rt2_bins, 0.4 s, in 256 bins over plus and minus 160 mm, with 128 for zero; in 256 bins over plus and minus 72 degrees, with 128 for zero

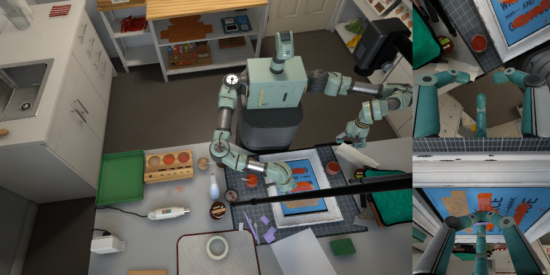R 503 48 59, -3 34 -94, -91 38 17, 2, tips 0 -8 146, 6 1 146, -10 6 147. L 331 328 220, 0 0 -100, 10 -100 0, 44, tips 0 30 133, 26 -15 133, -26 -15 133. Base. Camera 950 -287 1280, -53 -5 -84, 0 100 -7

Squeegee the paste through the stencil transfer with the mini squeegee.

0 131 160 127 128 128 128 255 128 128 128 128 128 128 128 128 128 128 128 128 128 128 128 176 128 128 128 128 128 128 128 128 128 128 128 128
